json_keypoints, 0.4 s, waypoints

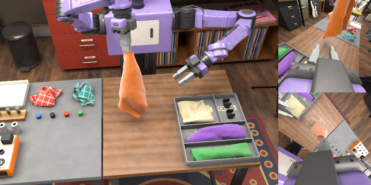R 492 -72 413, 27 5 -96, 80 -57 19, 2. L 467 143 201, 36 -84 -39, -92 -40 0, 34. Base. Camera 1461 -80 1177, -69 4 -72, 8 100 -2
{"right": {"points": [460.1, -77.8, 528.1, 483.3, -65.4, 410.5, 500.8, -77.8, 414.7]}, "left": {"points": [423.0, 244.4, 248.0, 441.8, 132.2, 201.1, 491.7, 153.8, 201.1]}, "base": [0.0, 0.0, 0.000]}

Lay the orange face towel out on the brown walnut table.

{"right": {"points": [463.5, -79.9, 527.8, 481.1, -67.4, 409.2, 495.9, -84.6, 411.8]}, "left": {"points": [417.9, 236.1, 242.9, 434.0, 122.2, 199.4, 484.6, 142.4, 199.2]}, "base": [0.1, 0.0, 0.000]}
